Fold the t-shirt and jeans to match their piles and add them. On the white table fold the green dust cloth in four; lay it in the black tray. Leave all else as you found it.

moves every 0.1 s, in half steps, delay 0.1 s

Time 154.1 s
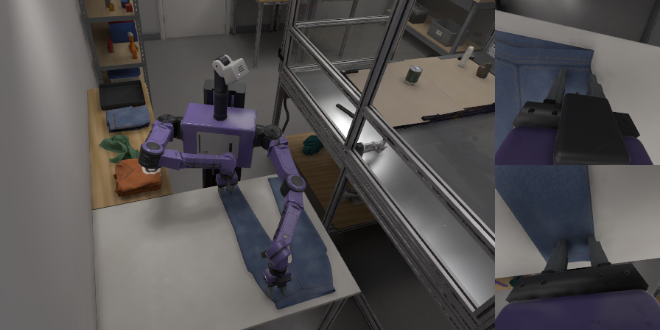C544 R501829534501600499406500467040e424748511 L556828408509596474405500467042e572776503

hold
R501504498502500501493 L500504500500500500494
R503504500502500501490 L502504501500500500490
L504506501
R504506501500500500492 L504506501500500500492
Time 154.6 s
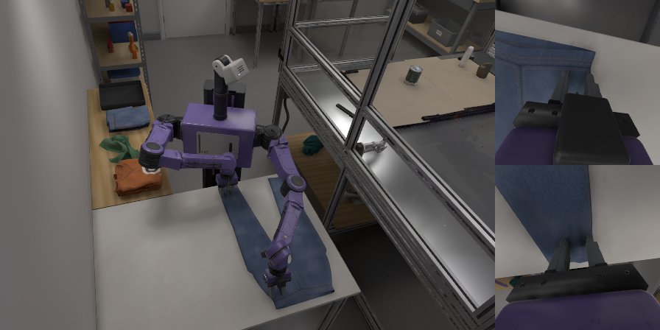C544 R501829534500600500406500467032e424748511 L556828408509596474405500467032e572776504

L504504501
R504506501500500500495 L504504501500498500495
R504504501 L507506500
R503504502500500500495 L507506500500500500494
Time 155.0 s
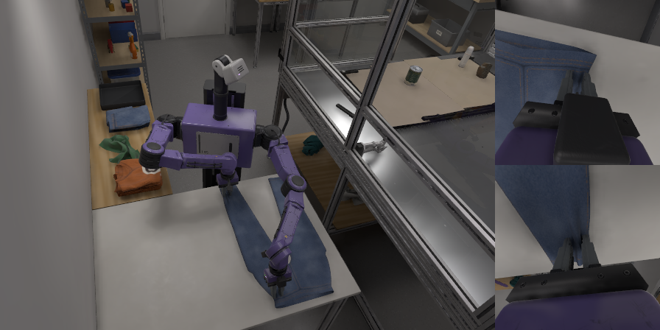C544 R502829534500600500406500467020e425748511 L556828409509596474405500467020e573776504

R505506504 L507506500
R505506504500500500494 L507504500500500500495
R506506502 L507504500
R504506501502500501496 L507506500500498500495
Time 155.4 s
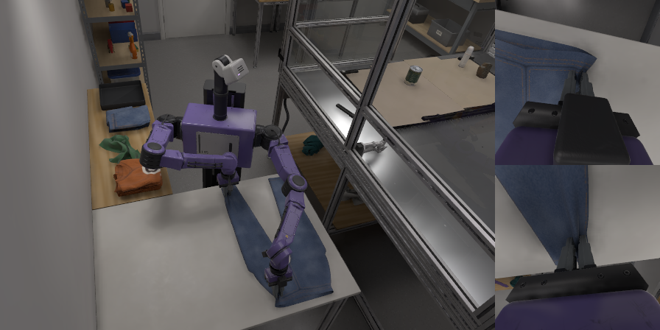C544 R502829534501600499406500467011e426748511 L557828409509596474405500467012e574776504

R504506501 L507506500
R503506502 L507506500500500500495
R505506504 L507506500501500498495
R506506502 L507506500
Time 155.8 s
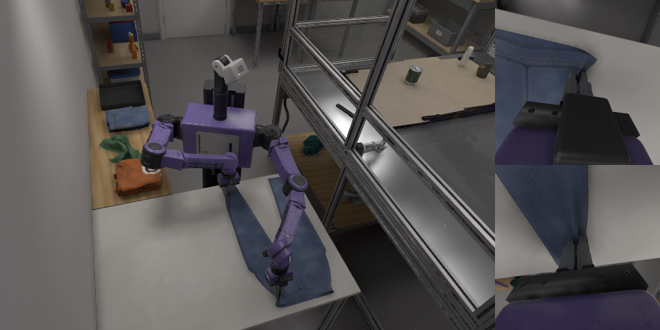C544 R503829534500600499406500467007e426748511 L558828409509596474406499467009e574776504

hold
L506504499500500500500
hold
hold
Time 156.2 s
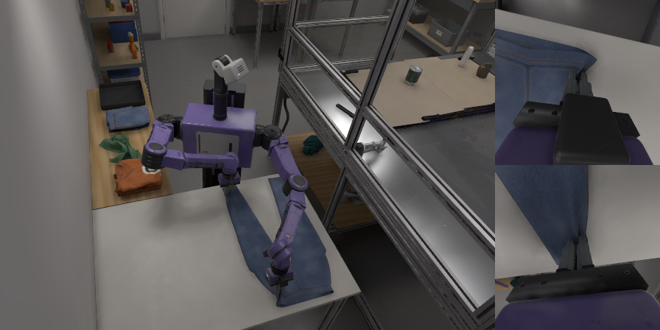C544 R503829534500600499405500467007e427749511 L558828409509596474406500467009e574776504

hold
R494502495500498500500 L504502498500498500500
R483500490500496500500 L504500495499496502500
R470496481500492500500 L503496492496492502500
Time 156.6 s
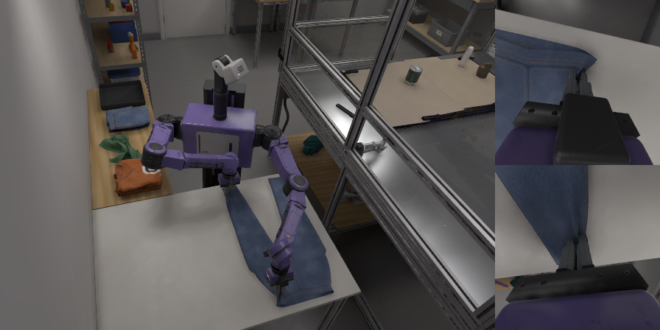C544 R503828534500600499406500466007e426748511 L558828409509596474406499467009e575776504

R457494471502490501500 L503492490495490504500e500504503
R444490462502486501500 L504488488491488506500
R435490453500484500500 L504486488487486508500
R432492448500484500500 L505490486483484510500
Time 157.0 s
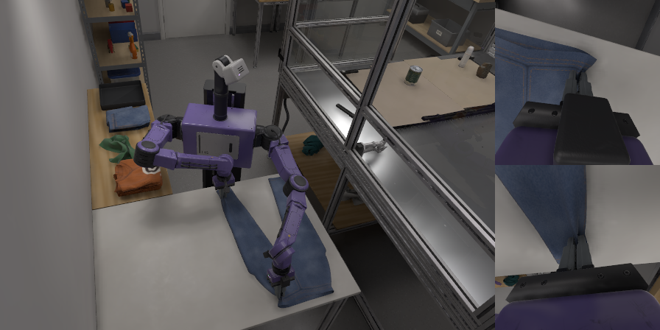C544 R496827529500600500408500461006e419747512 L559826408508596471408496462008e575776505

R433496446500482500500 L506494485482484512500
R435498443502482501500 L506498485481486513500
R436500441499482502500 L508500486478486514500
R439500438499482502500 L509500487481486513500
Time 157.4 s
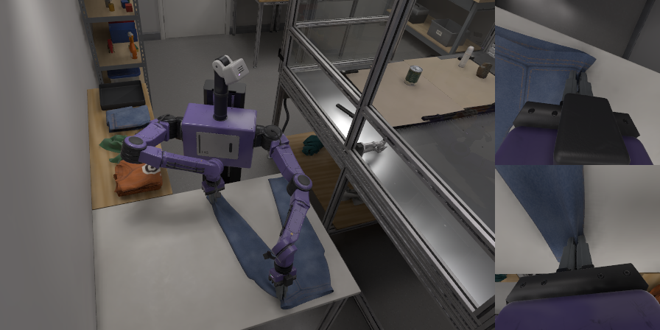C544 R483826518501600500413501450006e403745517 L560825405504592461413484454009e581778507

R439500438499482502500 L509500487485484511500
R441500435500482500500 L509500487490484507500
R443500436500484500500 L509502487491484506500
R445500436500484500500 L511500488493484507500
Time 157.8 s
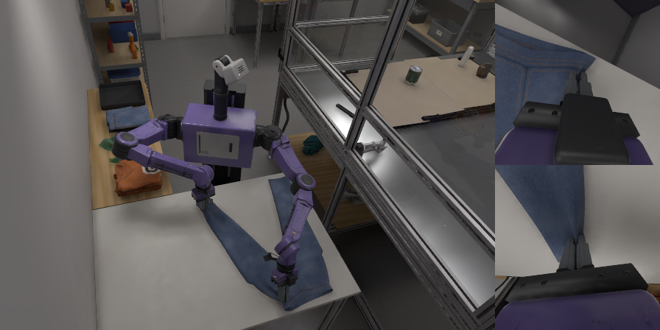C544 R475826509501600500418500443006e396745520 L561825403503589455418476448009e583778509

R447500437500482503500 L513500492494484508500
R450500436500482503500 L514500495495484506500
R451500438499482502500 L512500497497484508500
R454500437500482500500 L512500497498484506500e500508503
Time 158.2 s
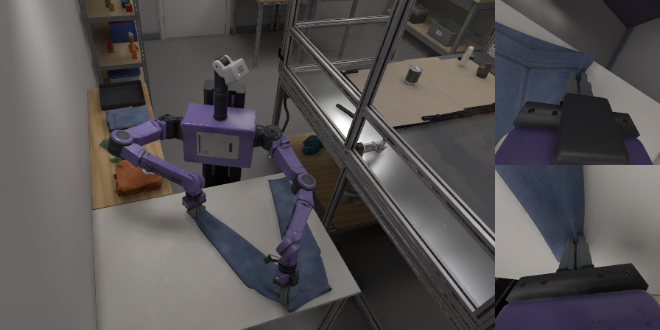C544 R465827497500600500425500434006e390745523 L564825402504588452425471441009e584778509

R454500437500482500500 L513500499498484506500
R457500437500484500500 L513500499498484506500
R460498439499484502500 L513500499498486506500
R472500457 L510500500498490506500
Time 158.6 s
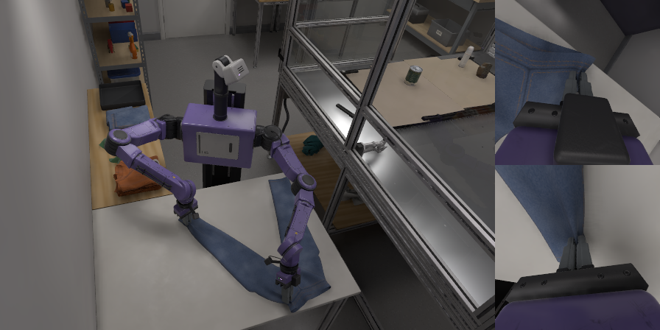C544 R458826487501600500432500427006e388745525 L565825402505587451431468435009e584779509

R485500477
R495500494500498500500 L502500501
hold
hold
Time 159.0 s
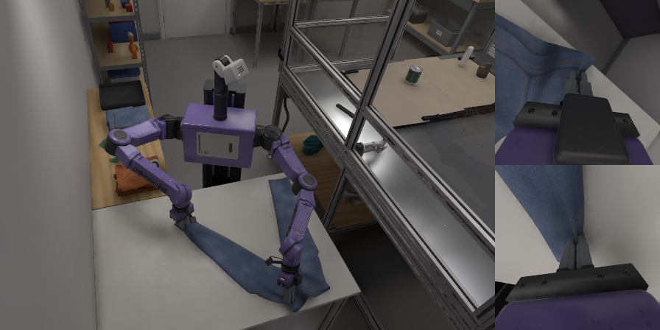C544 R456826483500600500435500424006e387746525 L566825402504587451434466433009e585779510

hold
R500502500500500500514
R500502500500500500519
R500498500
R502486501
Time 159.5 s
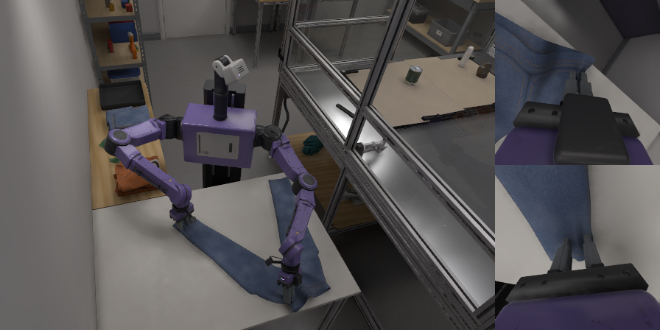C544 R456827483500600500435500424025e387746525 L566825402504587451434466433008e585779510

R509456504
R517432507
R529434511502504497500
R538456515505508494495
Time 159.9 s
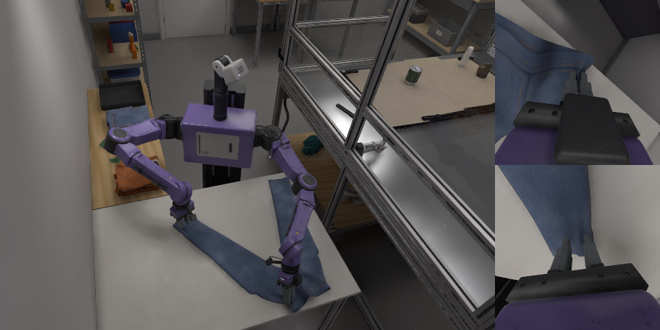C544 R457821483501600500434500424025e388743526 L566826402504587451434466433008e585779510

R552480518507514490500
R561490522507516487493
R573492526507516487500
R582492530507516487500
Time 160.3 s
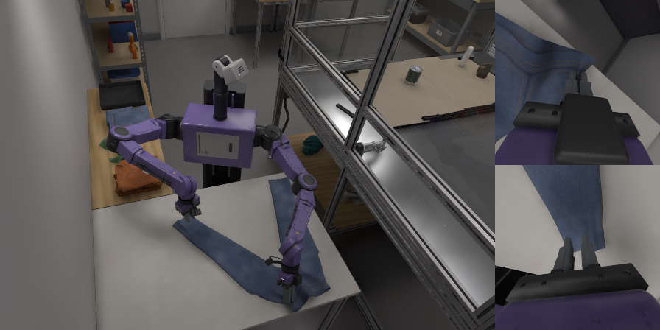C544 R466815487506600503429506430018e391742524 L566826402504587451434466433008e585779510

R591494534507516487500
R597494536507516487496
R603496538507514487500
R607496540508514486497
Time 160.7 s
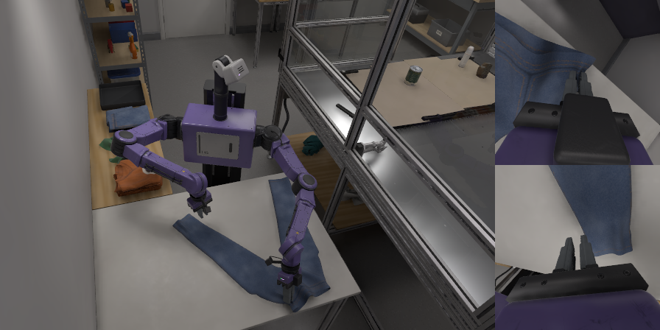C544 R481814492513599506424514437014e399744519 L566826402504587451434466433008e585779510

R608498541508516486500
R609498540506516485500
R607498540505516486500
R605498539507516487497
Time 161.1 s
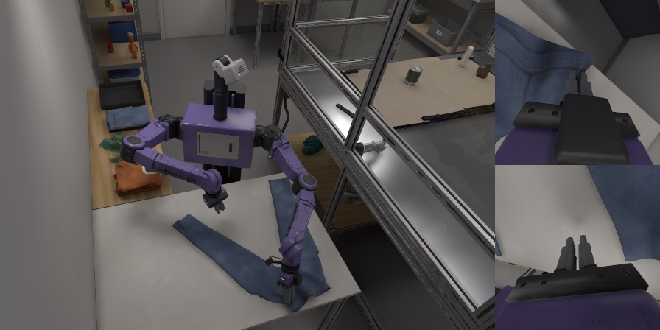C544 R500814499521597508420522445011e409747514 L566826402504587451434466433008e585779510

R601498538507514487500
R597500536507514487500
R597500536507512487500
R599502537507510487500
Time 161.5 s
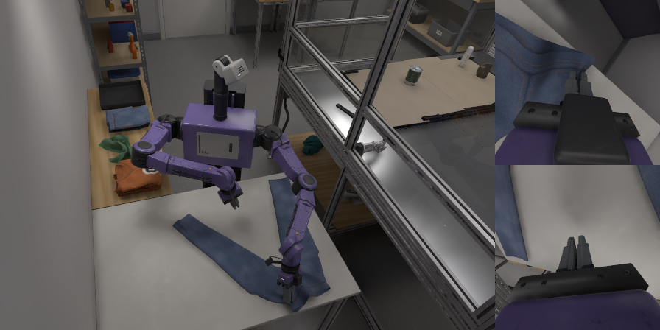C544 R517813506529595510417530453007e420750511 L566826402504587451434466433008e585779510

R602502539507510490500
R604504541507508490503
R604506541507508490503
R604508541505508489503
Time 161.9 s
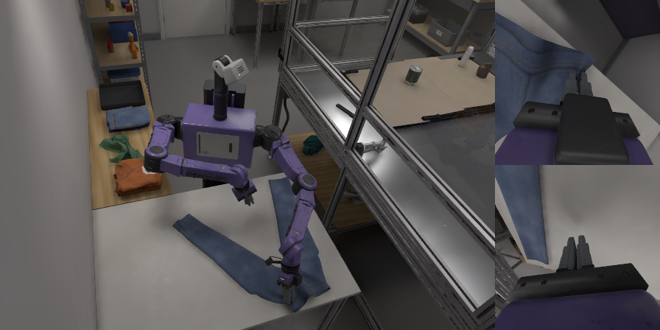C544 R534814512534593513416536459010e434753510 L566826402504587451434466433008e585779510

R601510538505510489496
R597512536507510490489
R590514533507510490500
R580516529506508492500
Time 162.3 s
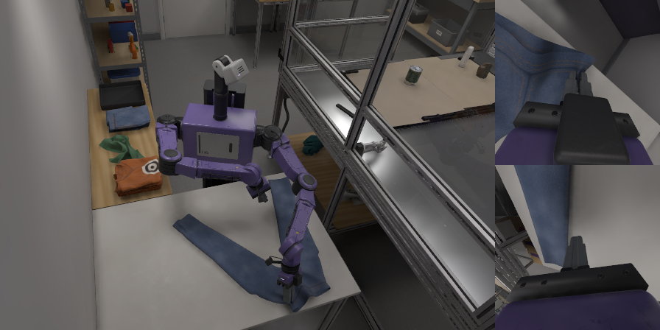C544 R551816519540590514416543465000e447758512 L566826402504587451434466433008e585779510

R568518525504508491500
R558526519504508491500
R545548516
R535568510
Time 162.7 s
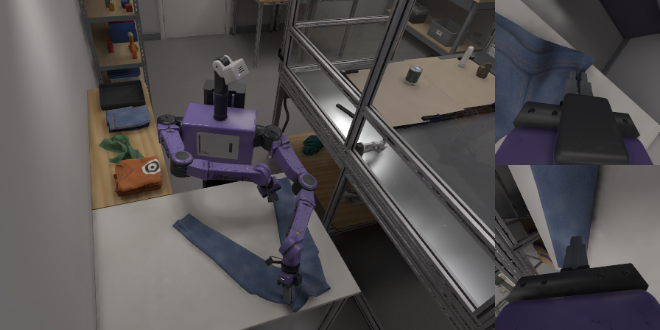C544 R562818523544588515417547470000e454761514 L566826402504587451434466433008e585779510

R521558508
R510532503
hold
hold
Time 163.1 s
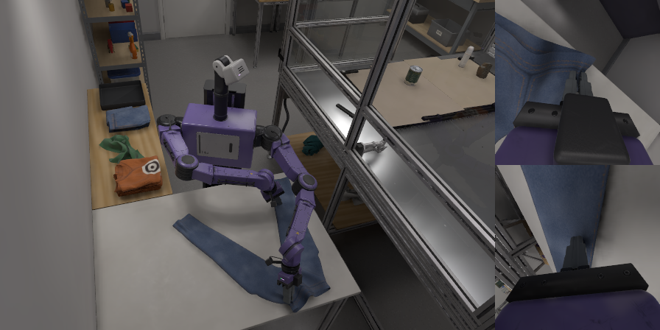C544 R566827525546587516417548471000e458767516 L566826402504587451434466433008e585779510

hold
R477502501500492500500e479494492
R453502500500486500500e460490483
R434502499500480500500
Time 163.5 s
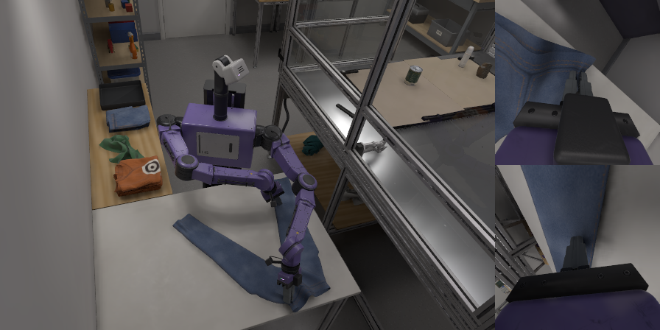C544 R565827525546587516418549470000e455766514 L566826402504587451434466433008e585779510

R427502499502478501500
R426502496502476501500
R427502494502476501500
R427502492499476502500
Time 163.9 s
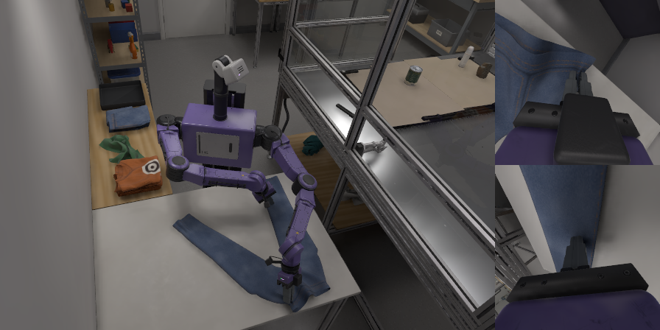C544 R555827524544587521422549461000e448766512 L566825402504587451434466433008e585779510

R427502489499476502500
R426502486500476503500
R427502484502476501500
R428502483502478501500
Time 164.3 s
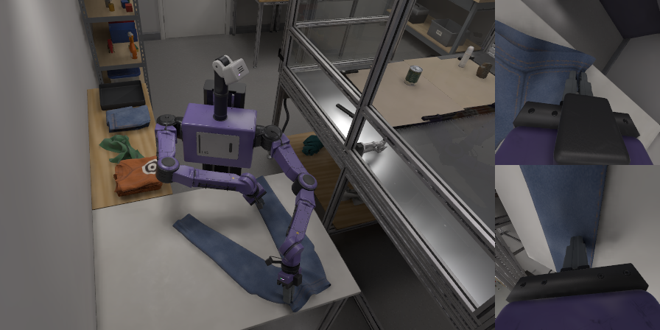C544 R543827522541587526428549451000e438766509 L566826402504587451434466433008e585779510

R430502481502478501500
R430502477500476503500
R430502474500476503500
R431502472500476500500
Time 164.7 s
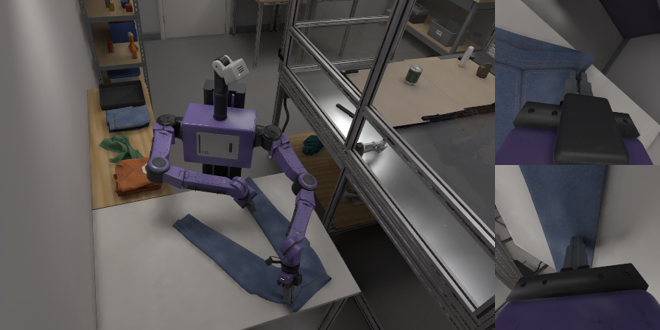C544 R530827518536587532436549441000e427766509 L566825402504587451434466433009e585779510

R432502471500476500500
R435502468500476500500
R434502465500476503500 L500500500500498500500
R433502464500478503500 L505500504502492504500
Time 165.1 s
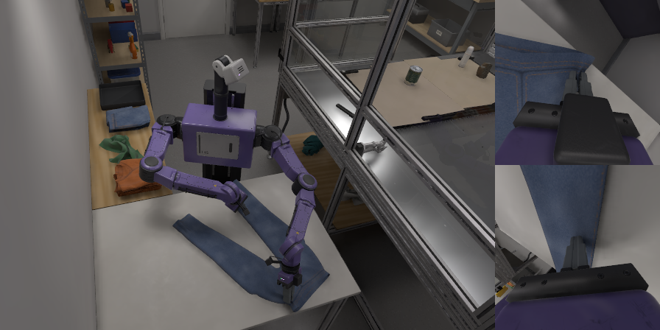C544 R519827513532587537444549433000e420765509 L566825402504587451434466433008e585779510

R429502466500476503500 L510500507504486505500
R425502468500476500500 L513500512506482509500
R423502469500476500500 L514500518510480510500
R424502472500476500500 L512500524512478511500
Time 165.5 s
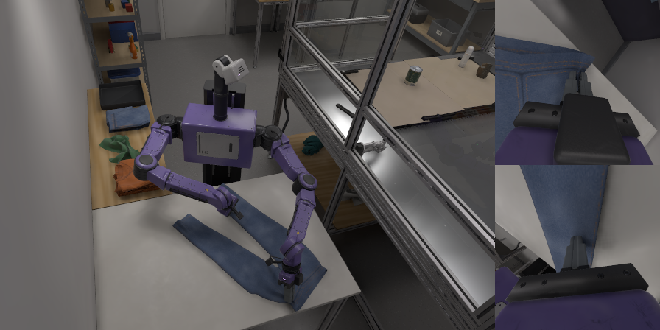C544 R509827508527587540452548427000e415764510 L567826403505588453439465429008e586779510

R424502472500476503500 L512498528515478511500
R427502472500474503500 L511500530516478509500
R431502472500476503500 L509500529516480509500
R451502479500482500500 L506500522513486507500
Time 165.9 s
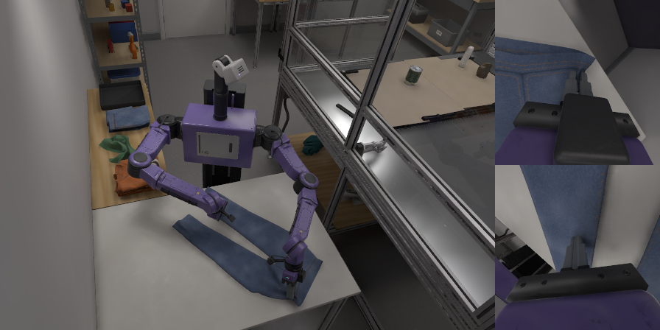C544 R496827503520587544464548420000e409761511 L570825408505592461453468418008e587778511

L503500512506492505500
hold
L500500500
hold
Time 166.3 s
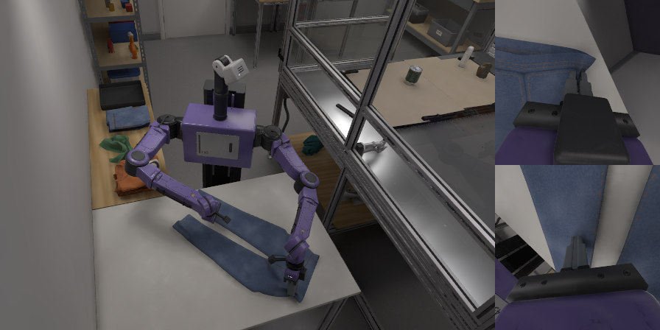C544 R491828501518587545469549418000e408761512 L570825410504594465458470415008e587777511

R497496498499500502510
R493470493499500502509
R489446485499502502507
R484444481494506505500
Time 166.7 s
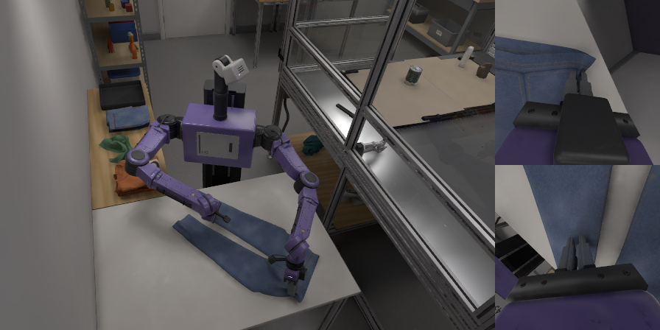C544 R491826500518588545469548418009e408760512 L570825410504594465458470415008e587777511

R476460478487512508511
R466484478481516513500
R460494473477518515506
R449498471475520517500
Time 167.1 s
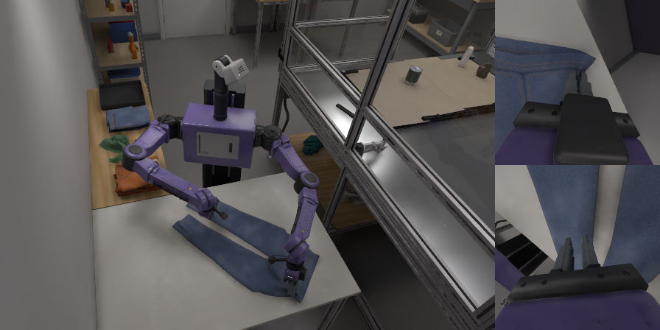C544 R487819496516592537461540417025e404753514 L570825410504594465457470415008e587777511

R442498468474520516505
R434498465474520516500
R425498463474520516505
R417498462475522517500
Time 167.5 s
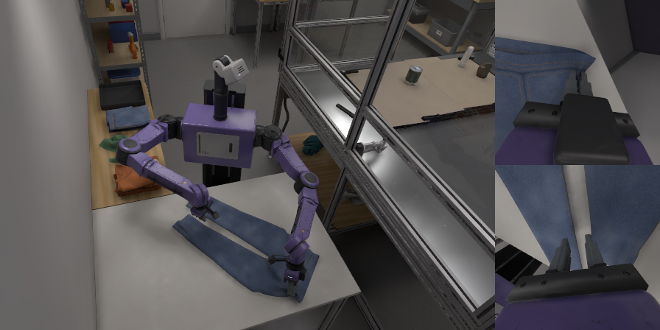C544 R477819491511597521448524418035e397749518 L570825410504594465457470415008e587777511

R409498459477522515505
R400500457477522515500
R400500457477520515500
R425500470482514512500
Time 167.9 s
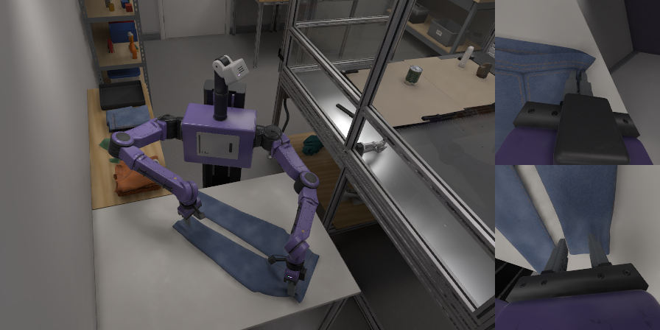C544 R461818484504600506437507423040e388745524 L570825410504594465457470415008e587777511

hold
R488500496
hold
hold
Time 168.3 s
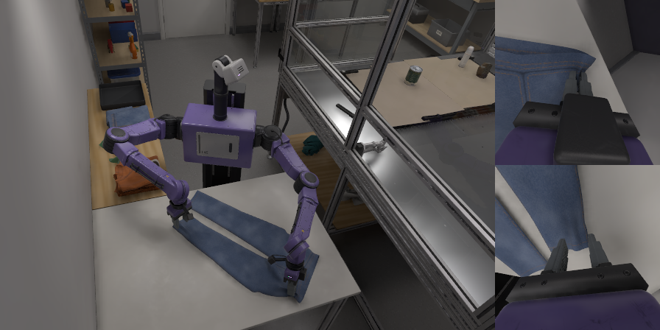C544 R454819481500600500433500426040e386745526 L570825410504594465457470415008e587777511

R502508501
R502516504
R504528505
R505534506
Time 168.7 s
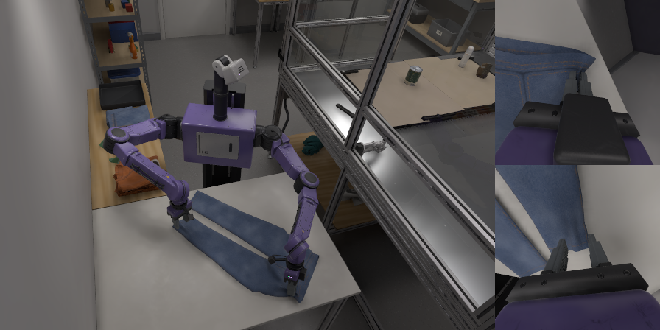C544 R454820481500600500433500426040e386745526 L570825410504594465457470415008e587777511

R505538506
R505536506
R504534505
R504528505500500500495
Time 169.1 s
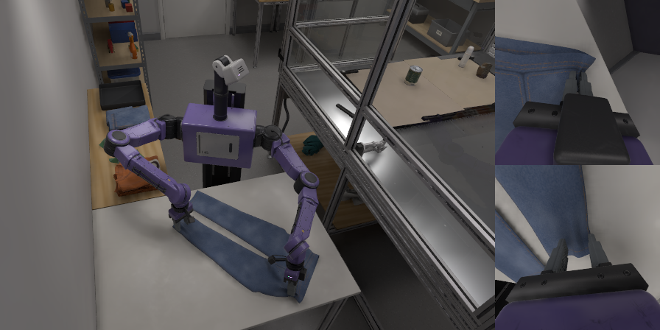C544 R455826482500600500433500426040e387748524 L570825410504594465457470415008e587777511

R503518502
R503508502500500500494
R503504502
R502504504500500500495
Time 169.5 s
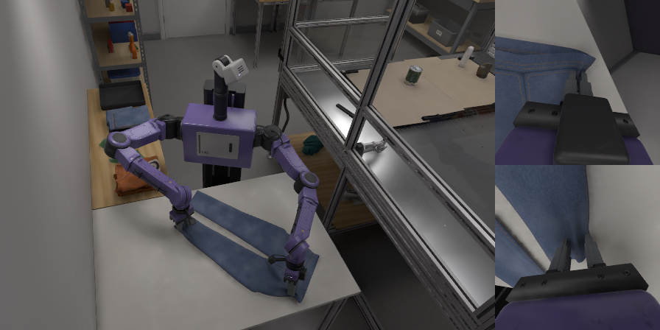C544 R456829482500600500433500426029e387749524 L570825410504594465457470415008e587777511

R502504504
R502504504500500500495
L500500500
R502504504500500500494
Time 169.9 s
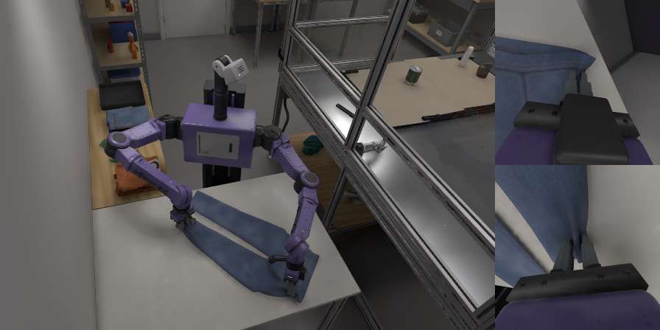C544 R456829483500600500433500426019e387749524 L570825410504594465457470415008e587777511

hold
R502504504500500500496
hold
R502504504500500500496
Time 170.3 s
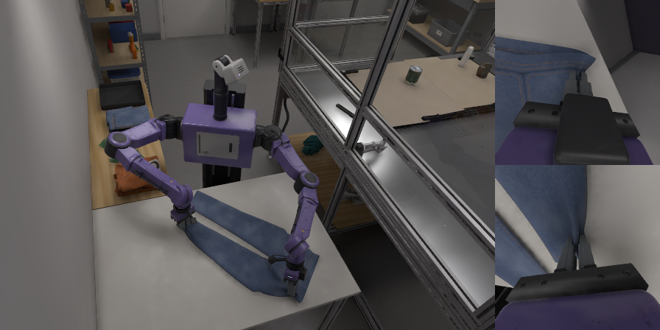C544 R457828483500600499433500426011e387749524 L570825410504594465457470415008e587777511

hold
R502506504
R502506504
hold
